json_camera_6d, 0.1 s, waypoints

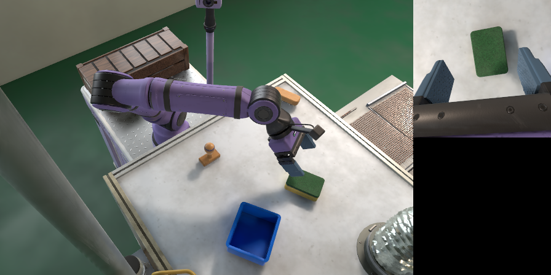R 250 54 873, 59 70 40, -47 70 -54, 88. Camera 856, -1 -58 -81
{"arm": {"position": [0.250, 0.054, 0.873], "rotation": [0.656, -0.126, -0.744, -0.473, 0.700, -0.536], "gripper": 0.088}}

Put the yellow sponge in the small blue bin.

{"arm": {"position": [0.270, 0.065, 0.882], "rotation": [0.716, -0.065, -0.695, -0.448, 0.722, -0.528], "gripper": 0.088}}
